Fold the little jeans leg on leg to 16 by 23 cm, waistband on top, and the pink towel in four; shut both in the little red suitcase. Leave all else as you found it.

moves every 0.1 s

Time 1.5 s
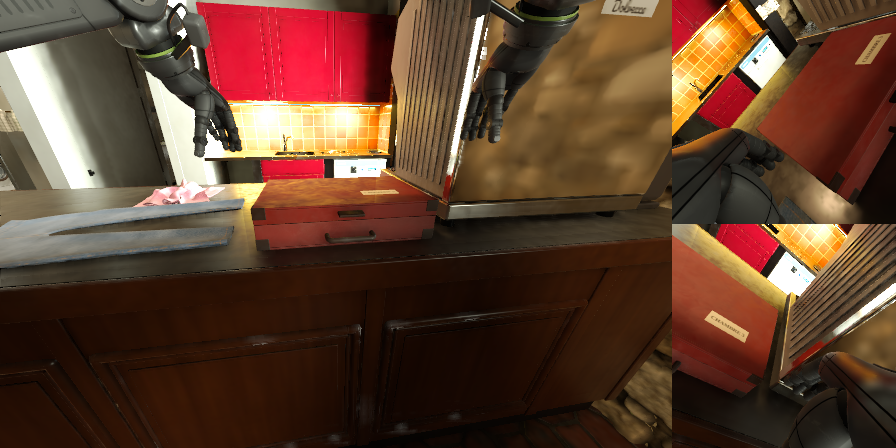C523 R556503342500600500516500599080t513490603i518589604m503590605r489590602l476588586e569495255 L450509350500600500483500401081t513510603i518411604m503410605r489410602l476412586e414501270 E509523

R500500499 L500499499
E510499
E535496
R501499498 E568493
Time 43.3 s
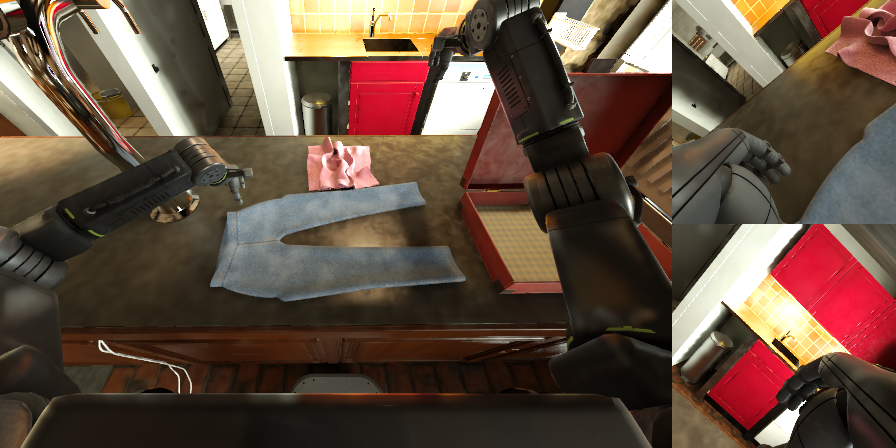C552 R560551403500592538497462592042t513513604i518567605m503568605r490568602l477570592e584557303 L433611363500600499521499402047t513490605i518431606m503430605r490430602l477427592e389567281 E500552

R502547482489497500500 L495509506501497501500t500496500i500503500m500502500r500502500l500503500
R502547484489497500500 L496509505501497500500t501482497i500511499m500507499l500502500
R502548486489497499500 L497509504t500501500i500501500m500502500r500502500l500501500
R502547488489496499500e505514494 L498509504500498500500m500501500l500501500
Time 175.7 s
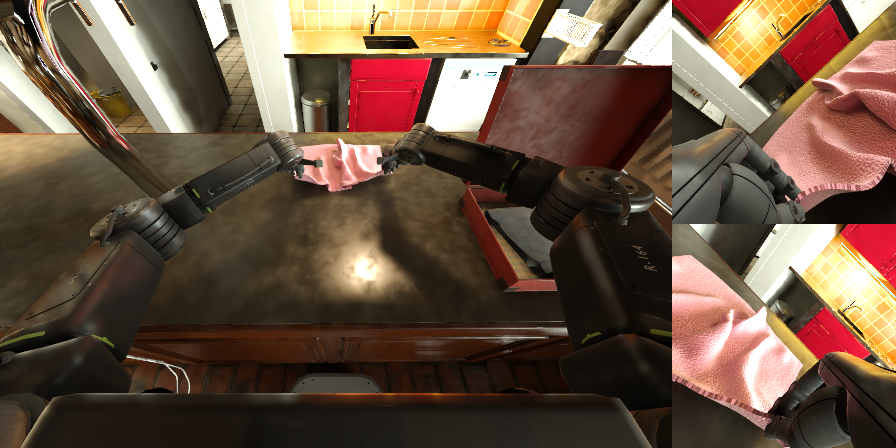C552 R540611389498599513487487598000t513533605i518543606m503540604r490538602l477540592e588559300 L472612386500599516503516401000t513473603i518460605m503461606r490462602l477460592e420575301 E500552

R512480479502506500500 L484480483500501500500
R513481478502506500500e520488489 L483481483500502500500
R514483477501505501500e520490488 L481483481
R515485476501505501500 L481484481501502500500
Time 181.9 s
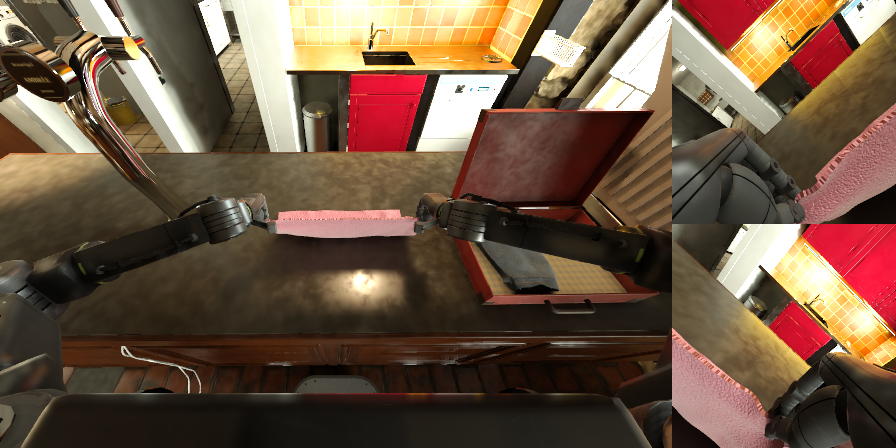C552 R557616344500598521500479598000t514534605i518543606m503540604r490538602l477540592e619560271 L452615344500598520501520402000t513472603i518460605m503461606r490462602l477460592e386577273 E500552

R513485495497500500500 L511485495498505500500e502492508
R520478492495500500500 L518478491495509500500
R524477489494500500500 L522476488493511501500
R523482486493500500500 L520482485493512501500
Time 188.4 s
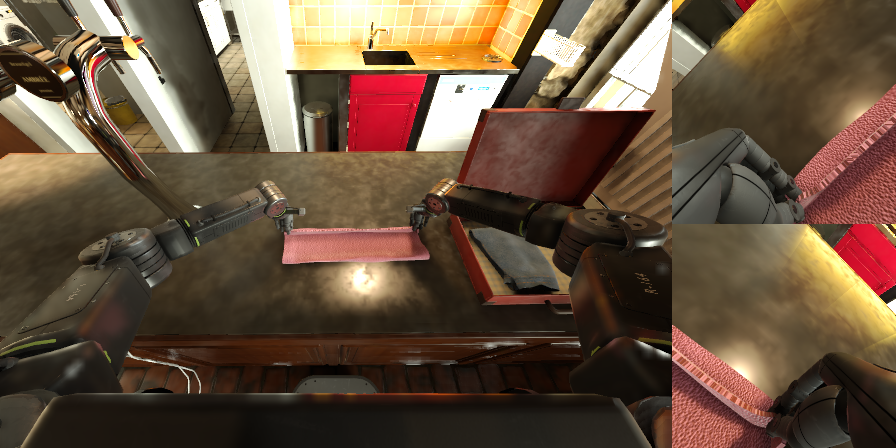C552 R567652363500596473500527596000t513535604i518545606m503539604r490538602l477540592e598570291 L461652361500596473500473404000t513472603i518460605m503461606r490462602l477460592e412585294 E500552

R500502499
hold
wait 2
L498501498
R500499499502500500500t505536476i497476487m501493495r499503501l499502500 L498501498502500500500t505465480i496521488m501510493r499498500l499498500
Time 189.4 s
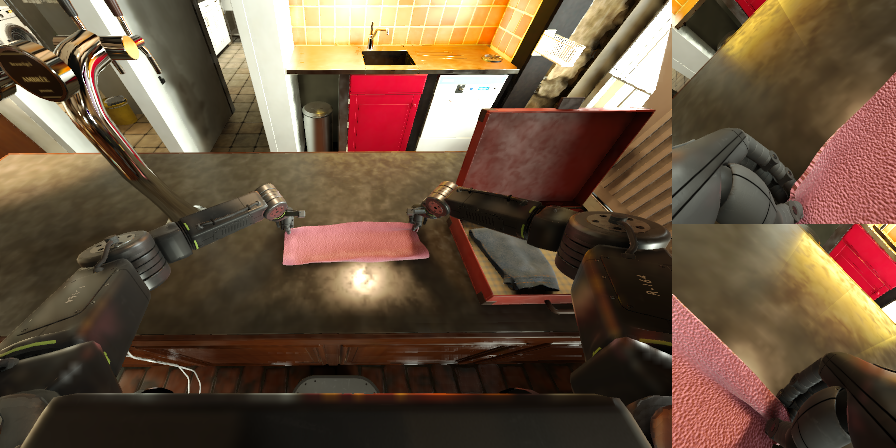C552 R567652363500597477500523597003t515534602i518551606m504549604r488551603l474553593e599571290 L461652361500597477501477403006t513471602i518453605m503451606r488450603l475449593e411585293 E500552

R499499499507500500500t498483501i499511499r501509499l501507499 L499499500507500500500t500512502i499487500m500490500r502492499l501493499
R500499499507500500500t500494501i500503500m500504500l501505499 L500498499508500500500t500504501i500496500m500497500l501497499
R500499499508500500500l501504499 L500499499508500500500i500501500
R500499500508500500500t500501500 L500499499508500500500t500499500
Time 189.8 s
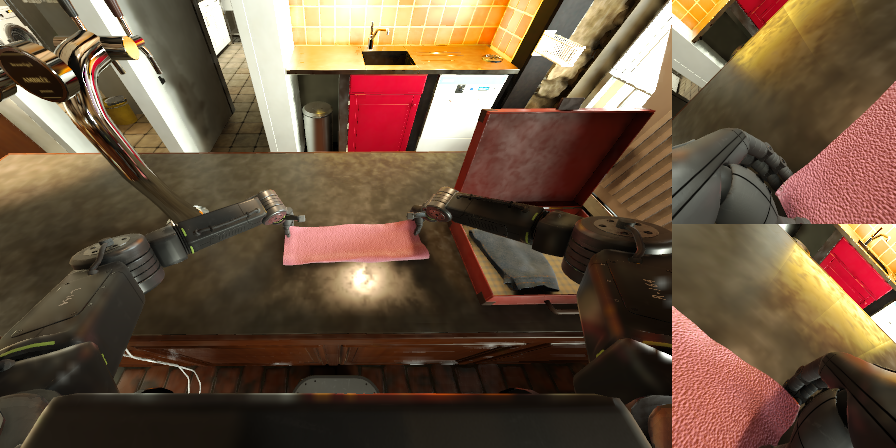C552 R567653364500599487500513599038t512514605i518565606m503564605r489564602l476565592e602571288 L461652362500599487501487401034t513484605i518437605m503438605r490439602l477437592e409586291 E500552

R499499500508500500500t500501500 L500500500507500500500
R499500502507500500500 L500500503506500500500
R499501506506500500500 L499501506506500500500
R499501511 L499501511
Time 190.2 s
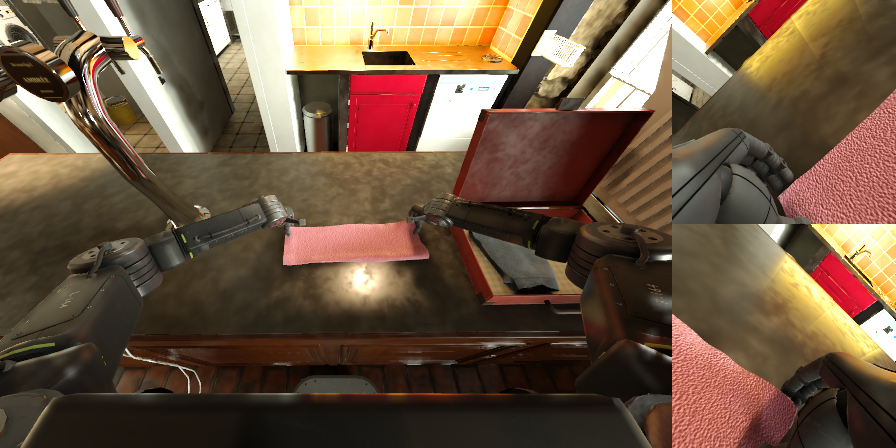C552 R567653365500600495500505600037t512515605i518564606m503564605r489564602l477566591e602573287 L461652363500600494500494400033t513483605i517438605m503438605r490438602l477436592e409587290 E500552

R500501514 L499502514
R500500516 L500500517501500500500
R499498517 L500498517
R499492515 L500491515
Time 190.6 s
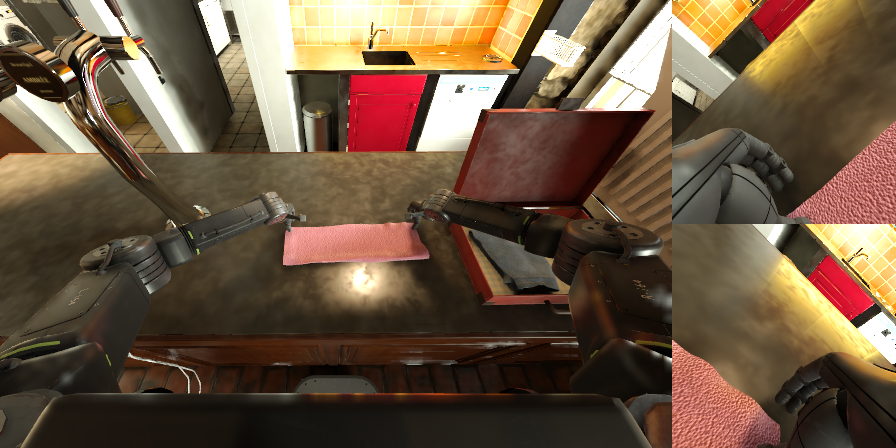C552 R567653371500600496500504600037t512515605i518564606m503564605r489564602l477566591e599574290 L460653369500600496500496400033t513483605i517438605m503438605r490438602l477436592e412587292 E500552

R499483512 L500483511
R500473505e502486504 L500473505
R500463496e511480498 L499464497
R500463490501499500500e516480493 L498463492
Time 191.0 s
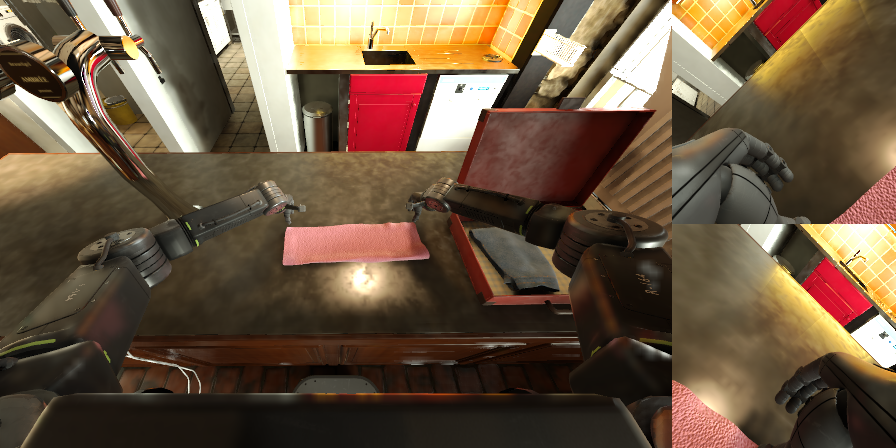C552 R567646374500600497500503600037t512515605i518564606m503564605r489564602l477566591e599569290 L461645372500600497500497400033t513483605i517438605m503438605r490438602l477436592e411584293 E500552

R499471488501496500500 L496470490501501500500
R498480487501491501500 L493477491501503500500
R497483486501486501500 L489478491501504500500e483486495
R497481484501483501500 L487476490501505500500
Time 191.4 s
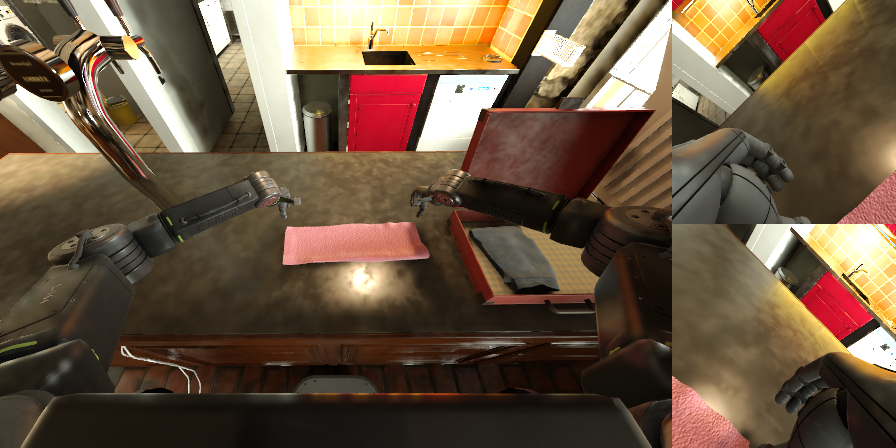C552 R566637370500600498491502600037t512515605i518564606m503564605r489564602l477566591e605565287 L459636369500600498498498400033t513483605i517438605m503438605r490438602l477436592e406580292 E500552

R497480483502482501500 L484474488502505500500
R498481482502481501500 L484474486502505500500
R497482482502481501500 L483475485502505499500
R498483483502481501500 L483477486501505499500
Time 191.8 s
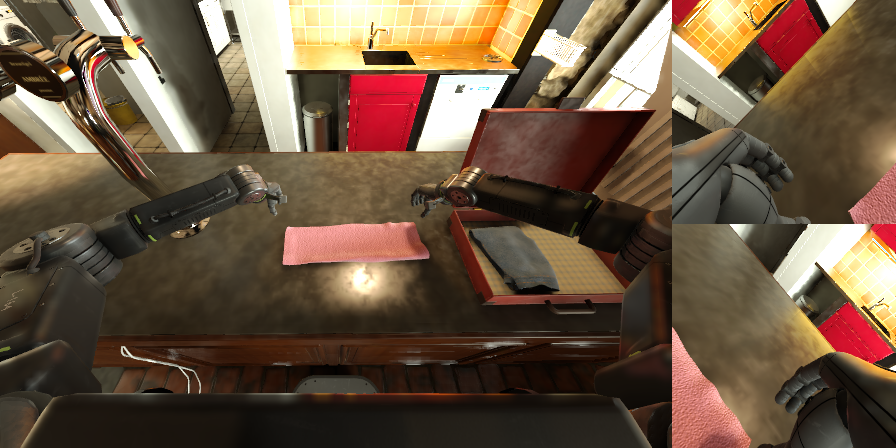C552 R565630365499600501469499595037t512515605i518564606m503564605r489564602l477566591e611561282 L453627365499600501492501400033t513483605i517438605m503438605r490438602l477436592e398575288 E500552

R498485484502481501500 L483479486501505500500
R498488486502481501500 L483480486502505500500
R499491486502481501500 L482482485502505500500
R499493487501481501500 L482483485502505500500
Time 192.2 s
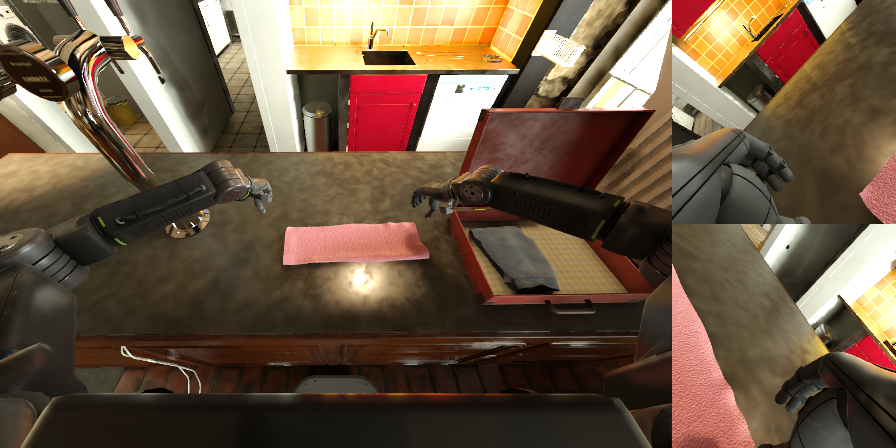C552 R565626360498600503449497586037t512515605i518564606m503564605r489564602l477566591e614559278 L447620361500600503486503401033t513483605i517438605m503438605r490438602l477436592e390571282 E500552

R500494487501482501500 L481485484502505499500
R500495488501481501500e502501497 L481486484502506499500
R500496489501481502500e501503498 L480487483502506499500
R500497489501481502500e500503500 L480487483502506499500
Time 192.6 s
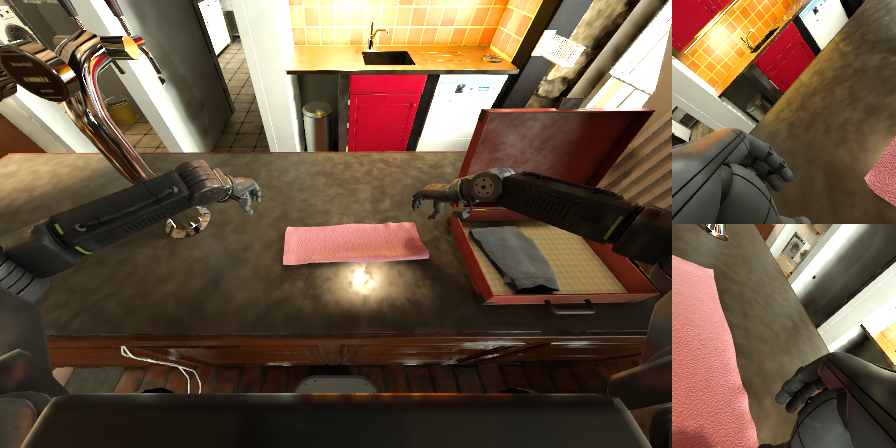C552 R565625356496600504431495572037t512515605i518564606m503564605r489564602l477566591e616559276 L441615356501600506479506402033t513483605i517438605m503438605r490438602l477436592e384567275 E500552

R500497489500481502500e500505499 L480487482502505499500
R500497489500481501500 L479487482503505499500
R500497490501481501500 L479488481503505499500
R500497490501481501500 L478489480503506499500
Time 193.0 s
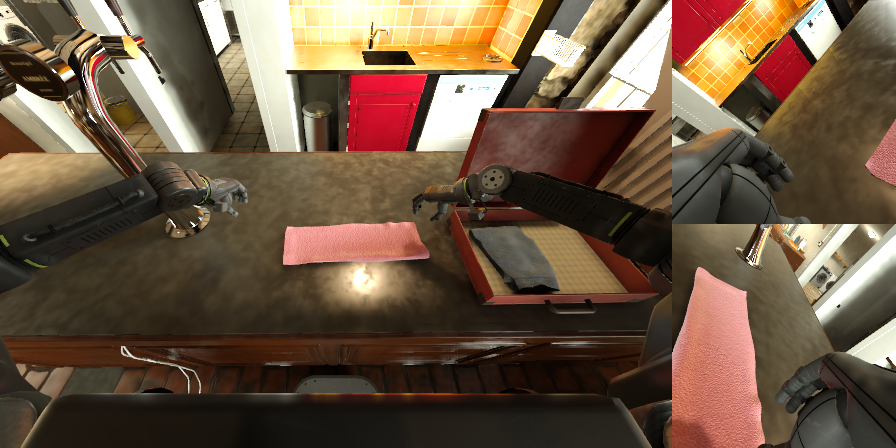C552 R565623353494600503417493555037t512515605i518564606m503564605r489564602l477566591e616561275 L434611350502600509473509404033t513483605i517438605m503438605r490438602l477436592e378563266 E500552

R500498490501481501500 L478490480502506499500
R500498491501481501500 L477490480502506499500
R500499492501481501500 L477491480502505499500
R501498493500482501500 L477492479503505499500
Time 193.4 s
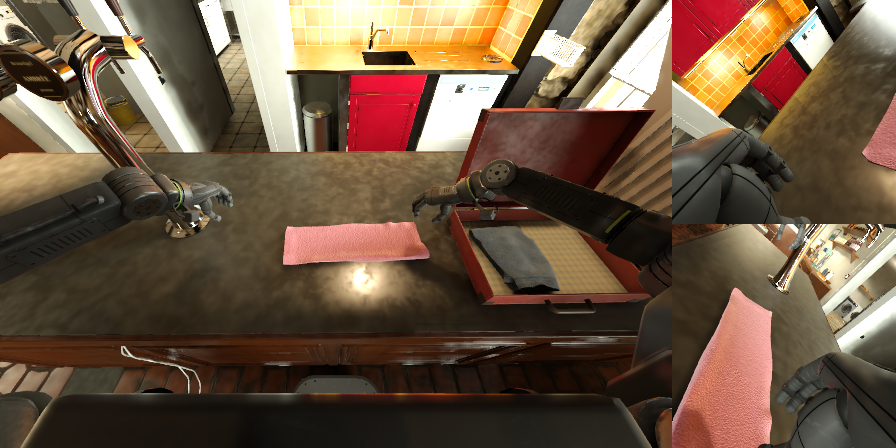C552 R565623351492600503407492537037t512515605i518564606m503564605r489564602l477566591e615563276 L427608344504599511468512406033t513483605i517438605m503438605r490438602l477436592e373558255 E500552

R501499493500482501500 L477493478503505499500
R500499493500482501500 L477494479503505499500
R500499494501484501500 L479496481502505499500
R500499496501487501500 L483497484501504499500
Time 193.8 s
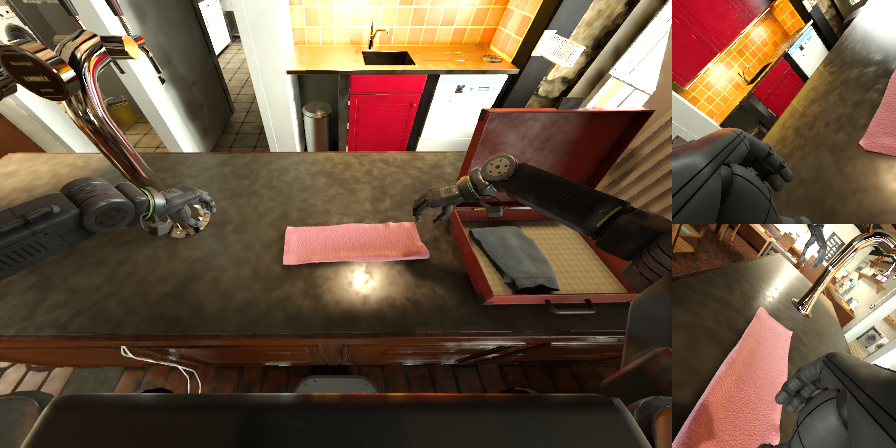C552 R565623348490599501401490514037t512515605i518564606m503564605r489564602l477566591e613564279 L418605337506599515461516409033t513483605i517438605m503438605r490438602l477436592e371554245 E500552

R500499497500490501500 L487498487501503499500
R501499498500493501500 L491498491501502500500
hold
hold
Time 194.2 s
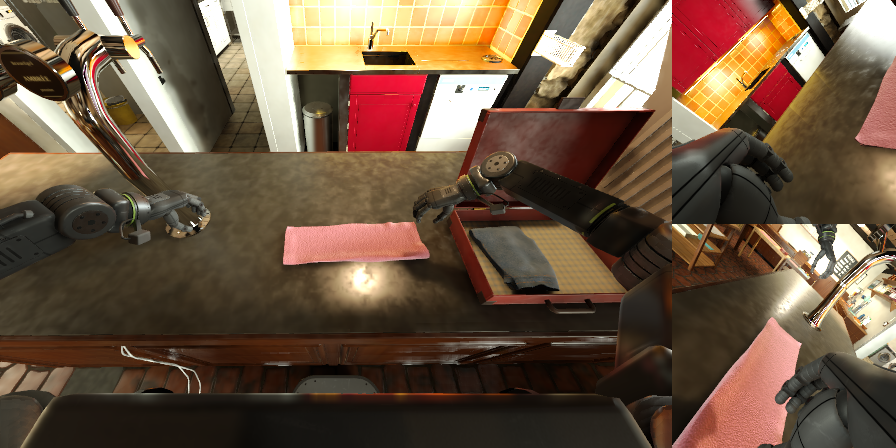C552 R565623348489599500401489504037t512515605i518564606m503564605r489564602l477566591e612565280 L415605334507598516459518411033t513483605i517438605m503438605r490438602l477436592e370551240 E500552

R500500498
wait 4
L501500498
hold
hold
